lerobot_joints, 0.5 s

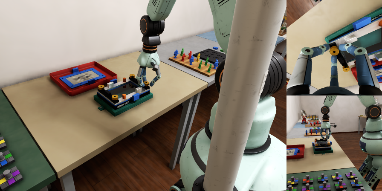R joints 12 22 122 4 28 -47, 380 -84 79, 0 0 -100, 85 53 0, 30, tips 0 -23 147, 19 11 146, -21 12 147. Torso joints 268. Base. Camera -133 478 509, 57 -61 -55, -69 -72 8
{"j1.pos": 11.9, "j2.pos": 22.0, "j3.pos": 122.0, "j4.pos": 3.7, "j5.pos": 28.0, "j6.pos": -47.2, "grip.pos": 21, "thumb_x.pos": 0.0, "thumb_y.pos": -23.0, "thumb_z.pos": 146.8, "index_x.pos": 19.5, "index_y.pos": 11.5, "index_z.pos": 146.1, "middle_x.pos": -20.6, "middle_y.pos": 11.9, "middle_z.pos": 146.9, "t1.pos": 267.9, "forward.pos": 0.0, "left.pos": 0.0, "turn_left.pos": 0.0}

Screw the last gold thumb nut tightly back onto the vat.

{"j1.pos": 11.9, "j2.pos": 21.9, "j3.pos": 121.9, "j4.pos": 3.8, "j5.pos": 28.1, "j6.pos": -115.2, "grip.pos": 21, "thumb_x.pos": 0.0, "thumb_y.pos": -22.9, "thumb_z.pos": 146.8, "index_x.pos": 19.8, "index_y.pos": 11.6, "index_z.pos": 146.2, "middle_x.pos": -20.4, "middle_y.pos": 11.9, "middle_z.pos": 147.0, "t1.pos": 267.9, "forward.pos": 0.0, "left.pos": 0.0, "turn_left.pos": 0.0}
